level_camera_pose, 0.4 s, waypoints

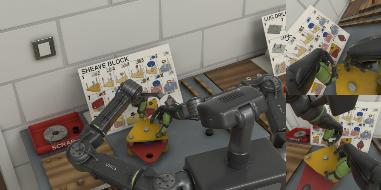R -1 1083 1234, -55 82 -15, -30 -3 95, 47, tips 20 4 123, 15 88 124, 7 44 74, -10 40 66, -22 39 60. L -49 1073 1310, 0 100 0, -19 0 -98, 5, tips 18 -32 106, 18 -60 108, 7 -45 62, -10 -43 56, -22 -42 51. Base. Camera 1178, -3 60 80, 100 5 0
R500771559445582485470497595047t500500500i500500500m500500500r500500500l500500500 L488768577500600500481500402005t500500500i500500500m500500500r500500500l500500500 B500500500

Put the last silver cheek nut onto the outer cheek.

R500776558448584483469501595049t493498500i496501500 L488769577500600500481500402000t500495497i501507497m500501501r500501500
